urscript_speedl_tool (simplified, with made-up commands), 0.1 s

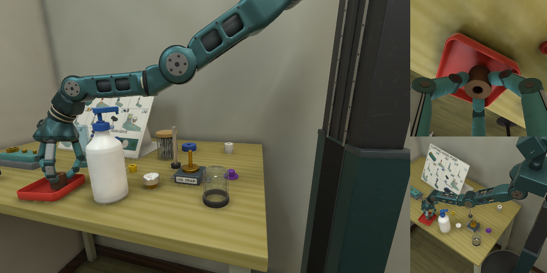R -405 220 474, -4 98 -22, 99 0 -17, 31, tips 0 -24 152, 20 12 152, -21 12 152. Base. Camera 261, 0 24 97, 100 2 0

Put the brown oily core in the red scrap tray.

speedl(in_tool([0.001, 0.000, 0.008, 0.00, 0.00, 0.00]), a=5)
rq_move(227)
set_thumb([0.000, 0.000, 0.000])
set_index([0.000, 0.000, 0.000])
set_middle([0.000, 0.000, 0.000])
set_base([0.000, 0.000, 0.00])
